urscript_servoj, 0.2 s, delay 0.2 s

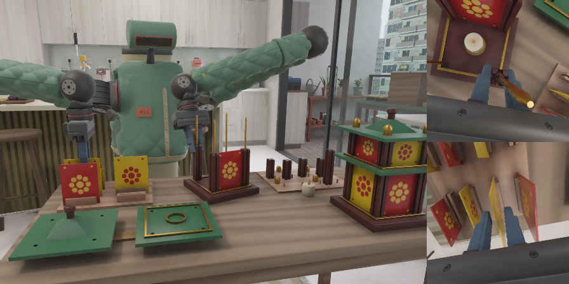R joints 115 57 -111 127 -79 82 -20, 610 -233 873, 0 1 -100, 100 -6 0, 20. L joints 121 37 -113 135 78 -79 -69, 596 90 888, 44 11 -89, 24 -97 0, 21. Torso joints 461. Camera 1490 -108 1115, -94 26 -22, 27 96 1
servoj([2.0123, 0.9862, -1.9319, 2.2095, -1.3777, 1.4336, -0.3408]) # right
rq_move(209) # right
servoj([2.1031, 0.6528, -1.9758, 2.3645, 1.3623, -1.3853, -1.1970]) # left
rq_move(207) # left
set_torso([0.461])

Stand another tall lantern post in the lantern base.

servoj([2.0988, 0.6515, -1.9773, 2.3645, 1.3580, -1.3843, -1.1941]) # left
rq_move(255) # left
